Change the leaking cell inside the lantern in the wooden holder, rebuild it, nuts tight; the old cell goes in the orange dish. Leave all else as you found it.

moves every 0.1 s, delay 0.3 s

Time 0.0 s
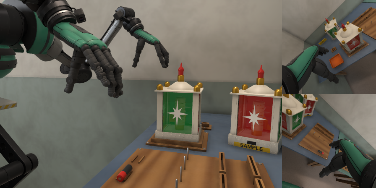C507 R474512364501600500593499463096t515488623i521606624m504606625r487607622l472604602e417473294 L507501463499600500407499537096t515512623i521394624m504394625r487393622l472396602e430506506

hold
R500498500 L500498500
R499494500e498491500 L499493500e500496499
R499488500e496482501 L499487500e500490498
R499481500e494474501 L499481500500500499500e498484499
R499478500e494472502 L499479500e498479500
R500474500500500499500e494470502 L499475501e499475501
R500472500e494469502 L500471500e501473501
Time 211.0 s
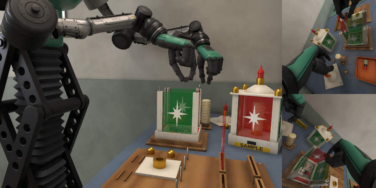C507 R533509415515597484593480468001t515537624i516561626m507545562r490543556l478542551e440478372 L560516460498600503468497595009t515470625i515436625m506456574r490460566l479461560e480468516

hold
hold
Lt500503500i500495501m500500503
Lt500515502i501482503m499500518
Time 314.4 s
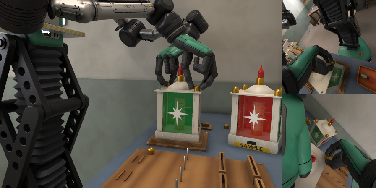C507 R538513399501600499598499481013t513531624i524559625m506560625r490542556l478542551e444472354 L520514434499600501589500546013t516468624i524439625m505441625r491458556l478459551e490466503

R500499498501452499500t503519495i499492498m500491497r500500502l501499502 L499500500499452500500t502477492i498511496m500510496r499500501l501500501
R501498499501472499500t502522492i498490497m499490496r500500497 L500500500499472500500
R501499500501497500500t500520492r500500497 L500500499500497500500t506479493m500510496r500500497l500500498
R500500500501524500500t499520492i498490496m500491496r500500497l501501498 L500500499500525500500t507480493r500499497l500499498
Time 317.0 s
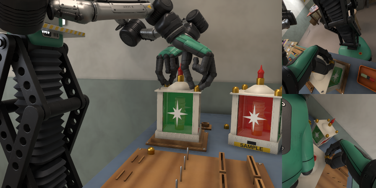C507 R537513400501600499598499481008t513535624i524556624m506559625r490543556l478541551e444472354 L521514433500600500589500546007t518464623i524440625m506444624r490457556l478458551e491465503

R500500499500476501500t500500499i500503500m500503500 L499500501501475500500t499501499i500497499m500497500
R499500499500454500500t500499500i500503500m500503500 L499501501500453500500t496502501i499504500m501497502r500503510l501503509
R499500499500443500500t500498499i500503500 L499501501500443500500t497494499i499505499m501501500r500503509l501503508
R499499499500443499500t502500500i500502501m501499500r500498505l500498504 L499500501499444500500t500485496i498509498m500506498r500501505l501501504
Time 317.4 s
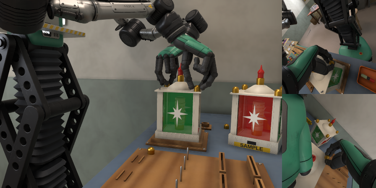C507 R538513400500600500599500486013t513532624i524558624m506561625r490543556l478541551e444472353 L520514433500600500587500550012t519467624i525438626m506443624r490457556l478458551e490466504

R500499499501445500500t502504500i500498501m501496500r500497510l500498508 L500499500499460500500t502477492i498510496m499511495r500500497l501500498
R501500499501447500500t501504501 L500499500499480500500t504479492r500500497
R501499500501455500500i500496500m500500501e523483506 L501500499500503500500t505479493m499512495r500500497l500500498
R500499500501473500500t500501500i499498500m500499500 L501500499500531500500t506482494i498507498m500511495r500500497l500500498
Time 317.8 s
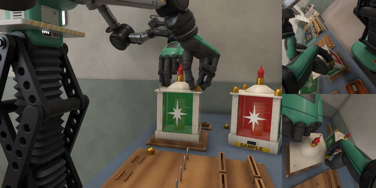C507 R537514399500600498582501558016t514531624i524561625m506562625r490541559l478540553e446464343 L520515434499600501530499595010t514467624i524442625m506441625r490460564l479460558e478469517

R500499500501498500500t501511496i498495498m500495498r500501499l501500499e499502502 L501499499500551500500t506480493i498508497m500512495l500499498
R500500500501526500500t502519493i498492497m499491496r500500497l501500497e479522504 L501498499500558500500i498509497r500499497l501499498
R500500500500546500500t501516495i499493498m499493497e469531506 L500498499500553500500t501480492m500510495l500499498
R499499500500555500500t502517494i499493497r500500497l501500497 L499498500500533501500t498483494m500507497r500499498l500499498
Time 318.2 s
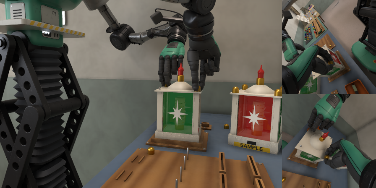C507 R537513399500600499543501590013t515532625i524559626m506561626r490540566l478539559e454457343 L520515434500600501547499588009t516466624i523441625m506442625r490460560l479460554e478469517

R500498501500557499500t504519493i498491496m500492496r500500497 L499498501500514501500t495480492i498512495m500507496r500499498
R501498501500559499500t505520492i498490496m500491495l501501498 Lt494481492l500499499
R502498501500560499500m500490495r500500497l500500498 Lt494481493m500506497r499499499
R502497500499544499500l500500498e502511528 Lt493481493r499498499
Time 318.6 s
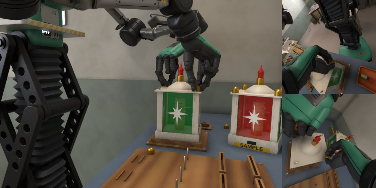C507 R537514399499600500587501549009t513535623i524558625m506560625r490540562l479539556e445467345 L520515433499600501588500547008t521465624i523440626m506445624r490459557l478459552e491465504

R501497500499521499500
R501498499t509519493i497493497r500501498l500501498
Lt493480492i499512496m500507496
Rt510520492
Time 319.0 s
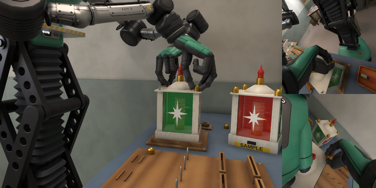C507 R537514400500600500598500482008t510535623i525556625m506560625r490540559l479540553e441474357 L520515434499600500589500545008t520465624i523440625m506444625r490457556l478458551e491465503

R499499500500500500500t511520492i498492497r500501499l500501499 L499499500500500500500
Lt492481492i498511496
R500499500
Rt511519493m499489495r499501499
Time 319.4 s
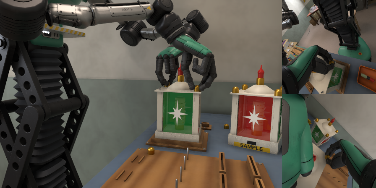C507 R537514400500600500598500481008t510535623i524557625m506560625r490541557l478541552e442474357 L520515433499600501589500545008t520465624i524441625m506444625r490457556l478458551e491465503

R499499500
Lt491481492m500507496
hold
hold
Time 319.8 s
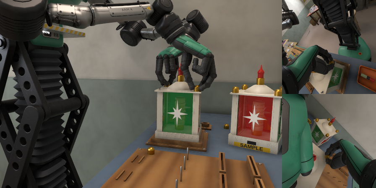C507 R537514400500600500598500481008t512536623i524557625m506560625r490542556l478542551e442474357 L520515433499600501589500545008t519465624i524441625m506444625r490457556l478458551e491465503

R501498500t509515495i498493497m500492497r500501500 Lt495485495i498507498m500506497
R502498500t503505499i499498499m500497499 L499499500t500495499i499502499m500503499
Rt500499500i500501500m500501500r500499500 Lt504501500i500499500m500501500
R501498500500496500500t500499500i500501500r500499500 L499500501500495500500t504501500i500498500m500499500
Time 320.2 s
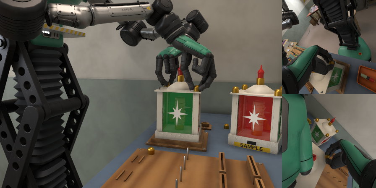C507 R537514399500600500598500481008t512536623i524557625m506560625r490542556l478542551e441474357 L520515434499600501589500546008t514465623i524441625m506443625r490457556l478458551e491465503

R500499500499476500500t501499500i500502500m500502500 L499501501500475500500t502501500i500498500m500498500
R500500500499453500500t504503500i499499500m500498500r500499510l501497509 L499501501500453499500t498500500i499503500m500501500r500503511l501503509
R499500499500442500500t505513497i498495499m500494498r500499508l501498507 L499501501500442499500t498495499i499503499m500503499r500503510l501503508
R499499499501443500500t505521493i498491497m500490496r500500503l500499503 L499500501499443500500t499486496i499507498m500508497r500502506l501501504
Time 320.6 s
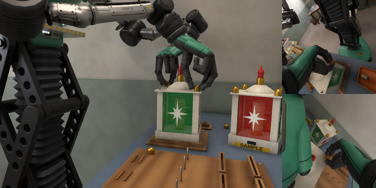C507 R538514400500600500599500486013t511532624i524559625m506561625r490542556l478542551e442474357 L520514433499600501586500550013t517468624i524439625m506442625r490457556l478458551e491465504

R500499499501461499500t503523492i498490496m500490495r500500497l501500498 L500500500499460500500t503478492i499509496m499511494r500499497l500499498
Rt500521492i498488495r500500497l501501498 Lt505477492m499512494r500500497l501500497
R500500500501512500500t497519493i498489496m499492496r500500497l501501498 L501500500500512500500t507478492m499513494r500500497l501500498
R500500500501537501500l500500498 L501499500500537500500i498507498r500500497l501499498
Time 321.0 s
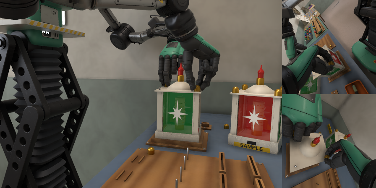C507 R537513399500600498582501557009t517535624i524559625m506559625r490541563l479539557e444467345 L520515434499600501529499596010t513467624i524442625m507441626r490460564l479461558e479468518

R500500500501553500500t497521492m500492496r500501497l500500498 L500499499500553500500l500499498
R501500500500560500500m500491496l500500498 L500499499500559500500i497510496r500499497l500500498
R501500499499550499500t502521492i498492497r500501498l500501498 L499498500500549501500t500480493m500510495r500499497l500500498
R501500498499528499500 L499498501500526501500
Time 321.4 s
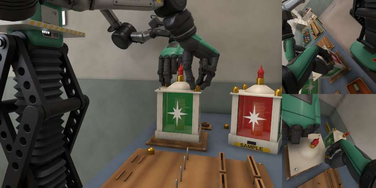C507 R537513400499600500594501535008t514535624i523557625m505559625r490541559l479540554e444467345 L520515434500600501552499585008t517465624i524441625m505443625r490459560l479460554e480467517

Rt508521492i499495498m500488495r500501498l500501499 Lt495481492i498513495m500507496r500499498l500499498
L498499501501501500500
R500500497 Lt494482493r500499499l500499499
Rt509520493i499496499r500501499l500501499 L499499501
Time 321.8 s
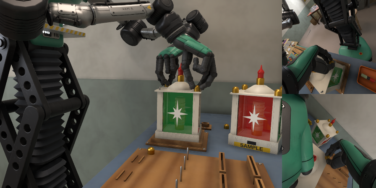C507 R537513400500600500598500481007t508535623i523554624m506560625r490542557l478541552e442474357 L520515433499600500589501546006t522464624i523440625m505446624r490458557l478460552e491464504

R500500500500500500500 L500500500500500500500t493481493i498512496
hold
Rt510520493
Lt492481493m501506497
R500500499t506512497i499498499m499493497 Lt495488496i499507498m500504498
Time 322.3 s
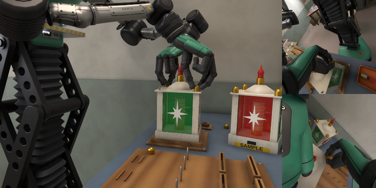C507 R537513400501600500598499481007t509535623i524554624m507560625r490543556l478542551e442474357 L520515433499600500589500545006t522465624i524440625m505446624r490458556l478458551e492464504

R500500498t501502500i500499500m500499500 L499499501500499500500t499498500i500501500m500501500
Rt500499500i500501500m500501500 Lt500501500i500499500m499499500
R500501498t500499500i500502500m500501500 Lt500501500i500499500m500498500
R500501498499501501500t500499500i500503500m500502500 Lt500502499i500498499m500498499
Rt500498500i500503500m500503500 Lt499502500i500497500m500497500
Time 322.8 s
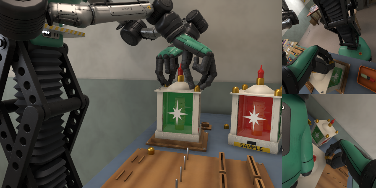C507 R537513400501600500598499482009t509534624i524555625m507561626r490543555l478542550e442474357 L520515433500600500589500546008t522466624i524440626m505445625r490458556l478458551e492464504

R500498499t502493500i500509500m500507500r500498502l500499502 L500498501t497507500i500494500m500489500r500501502l500501502
R500494500t504493500i500511501m500504500r500499503l500499503 L500493501t495506500m501488500r500501504l500501503
R500487500t505496500r500498507l501498506 L500487500t495504500m502490500r500503505l501503504
R499479500i500503500m499500500l501499503 L501479500t496501500m501497501r500501506l501501505
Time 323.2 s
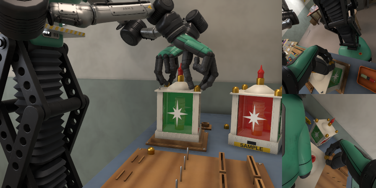C507 R538513399500600499598500481015t509531624i524559625m507564625r490543555l478542550e442474357 L520514434499600500589500546014t522468624i524437625m505442624r490458556l478458551e491464504

R492476494t502499500i500501500m499501500r500499503l501498504 L507477506t498502500i499499500
R478482480r500500502l501499503 L522483521r500499503l500500503
R464493468500498500500r500500502 L538493533500497500500t499501500r500500502
R456504462500493500500l500500502 L547503536500491500500r500500502l500500502
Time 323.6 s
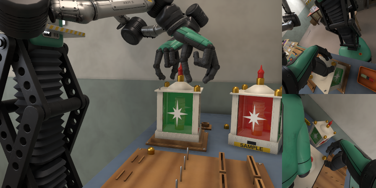C507 R537507399500600499598500481027t514526624i524568625m506567626r490541562l478540556e443473357 L520508434500600500589500546026t516473624i524433625m506431625r490460562l479461556e492463505

R456514465500485500500r500500502 L547510531500483500500
R462525475500475500500l500500501e456484455 L542515521501474500500
R470532485500468501500 L535517510500467499500
R477534493500465501500 L529518503500464499500
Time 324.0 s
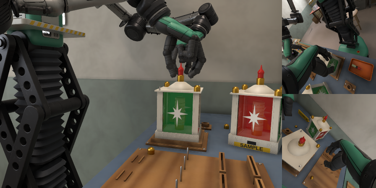C507 R523505387501600499599499487028t515525624i524568625m506568626r490540564l479539559e431474345 L536507446499600500585501553028t515475624i523432625m506432625r490460565l478461559e495459507

R482536497501464501500 L524518500500463499500
R484539499501464500500 L522517499500464499500
R486540498501469500500 L521517498500464499500
R490540498500479500500 L521516498500463499500
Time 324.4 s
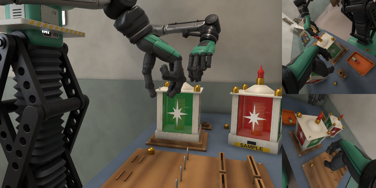C507 R511518382500600499595500531028t515525624i524569625m506568626r490540565l479539559e417467330 L550513450499600500553500585028t515475624i523432625m506432625r490459566l478461559e495459508

R495537499500488500500 L520516497500463499500
R498528500 L520516497500464499500
R500518500 L520517497500464499500
R500508501 L521516497499463499500
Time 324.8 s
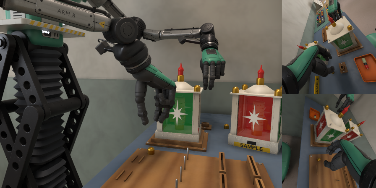C507 R506534381500600499577501564028t515525624i524569625m506568626r490540565l479539559e417463326 L558520450499600501505499600028t515475624i523432625m506432625r490459566l478461559e491462510

L522517497499463499500
L523520496500464499500
R500500499 L521525496500467499500
L516532496500475499500
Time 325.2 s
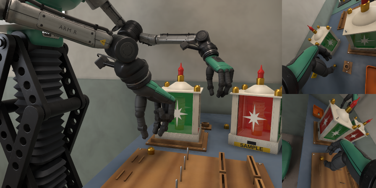C507 R506541381500600499575501566028t515525624i524569625m506568626r490540565l479539559e418465328 L567527449499600501456499590028t515475624i523432625m506432625r490459566l478461559e487466510

L510534497500485499500
L504528498500493499500
L501518499
L499509500
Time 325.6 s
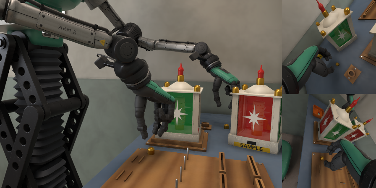C507 R506541381500600499575501566028t515525624i524569625m506568626r490540565l479539559e418465328 L575538448498600500424498565028t515475624i523432625m506432625r490459566l478461559e486470503

hold
hold
hold
R500504501 L500504499
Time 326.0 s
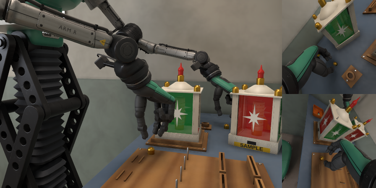C507 R506541381500600499575501566028t515525624i524569625m506568626r490540565l479539559e418465328 L575545448499600500422499562028t515475624i523432625m506432625r490459566l478461559e486471499

R499509501501500500500 L501509499500500499500
R498516501 L501514498
R498519501 L501517499500501499500
R499518501 L500517498
R500514501 L500513499
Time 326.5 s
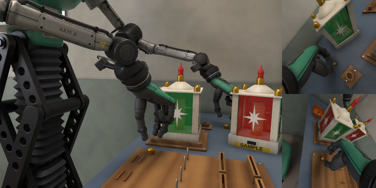C507 R506542381500600499575501566028t515525624i524569625m506568626r490540565l479539559e419466329 L575546447500600500422500562028t515475624i523432625m506432625r490459566l478461559e486471498

R500509500 L500509500
R500506501t500502500i500497500m500497500 L500506500t500498500i500502500m500503500
Rt500504500i500495500m500495500 Lt500496500i500505500m500505500
Ri500495500m500495500 Lm500505500
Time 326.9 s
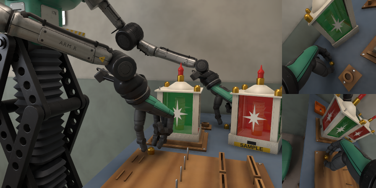C507 R505549381500600500575500566028t515525624i524569625m506568626r490540565l479539559e419468331 L576553447500600500422500563028t515475624i523432625m506432625r490459566l478461559e487471493

Rt500504500i500495500m500494500 Lt500497500i500505500m500505500
Rt500503500i500495500m500494500 Lt500497500i500505500m500505500
Rt500503500i500495500m500494500 Lt500497500i500505500m500505500
Rt500503501i499494500m500494500 Lt500497500i500505500m500505500
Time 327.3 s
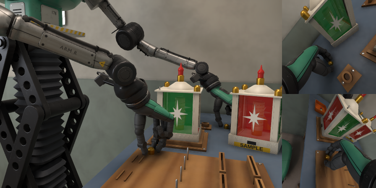C507 R506551382500600500575500566021t515528624i524564625m506564626r490540565l479539559e420468332 L576555447500600500422500563020t515471624i523436625m506436625r490459566l478461559e488471492

Rt500499500i499494500m500499499 Lt500501500i500505500m500501500
Ri500494500 Li500506500
Rt501507498i500498499m500496498 Lt500496499i500501499m500503499
Rt501513497i499497498m500494498r500500497l500500498 Lt501489497i499502498m500505497r500500498l501500498
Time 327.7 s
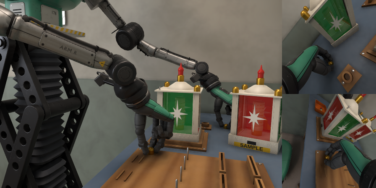C507 R506551382500600500575500566013t515531625i524558626m506558626r490540565l479539559e420468332 L576555447501600500422500563013t515469624i523441626m506441626r490459566l478461559e488471492

Rt501510498i499500499m500496499l501500497 Lt501490498i499500499m500504498r500500497
Rt501510498i499497499m500495499 Lt501490498i499503499m500504498l501500497
Rt501510497i499495498m500494498r500500497l501501497 Li499504499r500500497
Rt501511497 Li499505498m500505498r500500497l501500498
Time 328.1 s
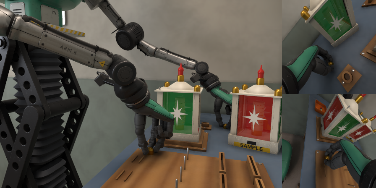C507 R505551382500600500575500566011t515531624i524556626m506557625r490540565l479539559e420468332 L576555447501600500422500563011t515469624i524444625m506443625r490459565l478461559e488471492

Rr499500497l500500498 Lt500491497m500506498l500500498
Rm499494497r499500497l500500498 Lt500490497r500500497l500500498
Rl500500498 Ll500500498
R499499500 L500498500t500489497r500499497l500499498
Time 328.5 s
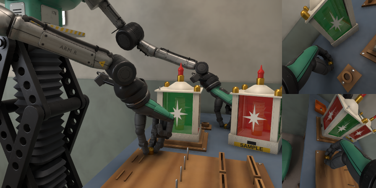C507 R505551382500600500575500566010t515532624i524557625m507557626r491540561l479540555e420468332 L576555447501600500422500563010t516468624i523443625m506442625r490460562l479461556e488471492

R499493500r500501498l500501498 L500492500l500499498
R500484499 L500483501l500499498
R501471500500499499500 L498469501r499499498
R501461500500496499500 L495458500500499500500t500488496i499505498m500506497l500499499
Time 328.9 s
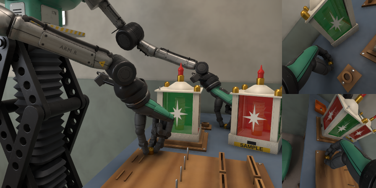C507 R505551382500600500575500566010t515532624i524557625m506556625r490540558l479540553e420468332 L576554447501600500422500563010t516468624i523443625m506443625r490460559l479460553e488471492

R501455501500488500500t500511497r500502499l500501499 L488450500500497500500m500507497r499499499e488499532
R501456502500479501500t500512496m500494497 L479448500500495500500t500487496i499506498r500498499
R502460503500472500500t500514496i499495498m500493497 L468448500500493501500
R503466504501468500500t500515496i499494498 L462448499499491501500r500499500
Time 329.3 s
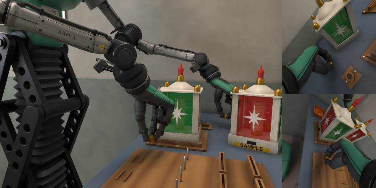C507 R506541382501600500574499567010t515532624i524557625m506556625r490541557l478541552e418465328 L575543447501600500422500563010t516468624i523443625m506442625r490458556l478459551e485471499

R503469504501466500500 L458448499499491501500
R503471504500465500500m500492496 L458451496500491501500
R503472504500466500500i498494498 L464462483500493501500
R504473504500466501500 L471477468500495501500
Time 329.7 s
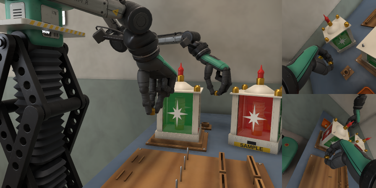C507 R506524383501600500546500589009t515532624i524556625m506556625r490543556l478542551e424458324 L564522447501600500417501555009t516467624i523443625m507442625r490457556l478458551e477471513

R505473506500466501500 L481492458500497501500
R505474511500467500500 L488502456
R506479523500472500500 L494505464
R507487535500479500500 L496504475
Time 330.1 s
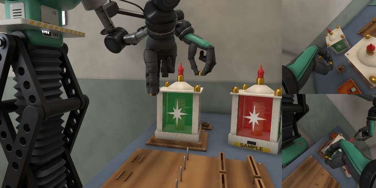C507 R507513385501600500500500600009t515532625i524556625m507557626r490543556l478542551e435456326 L549506441501600500411501546009t516467624i523443625m507442625r490457556l478458551e472473516

R508495542500488500500 L498502488
R507502542 L498501496
R505504534
R503504523
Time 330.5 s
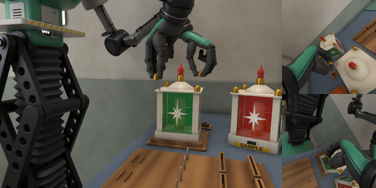C507 R510505393501600501461500592010t515532625i524556625m507556626r490543556l478542551e449453334 L545507426500600500411500545009t516467624i523443625m507442625r490457556l478458551e474476505

R502502511500500500500
Li499505498m499508496
hold
Rt501515495i499495498m499491495
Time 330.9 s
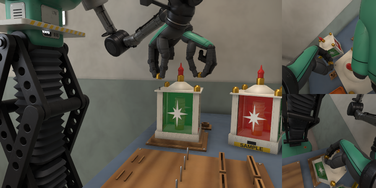C507 R512506407500600500458500591010t515532625i524556625m507557626r490543556l478542551e456455343 L545508425500600500411500545009t516467624i523443625m507442625r490457556l478458551e474477504

R500501500 L499501501
R500506499 L497506500
R500512498 L495511499
R500512499 L496512499
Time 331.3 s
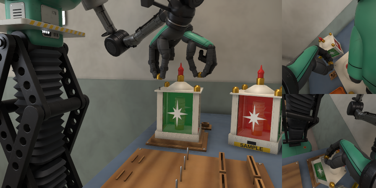C507 R513506407500600500457500591009t515532625i524556625m507556625r490543556l478542551e456455344 L545508425500600500411500545009t516467624i523444625m506443625r490457556l478458551e474477504

R501508501 L499508500
L501503500
hold
hold
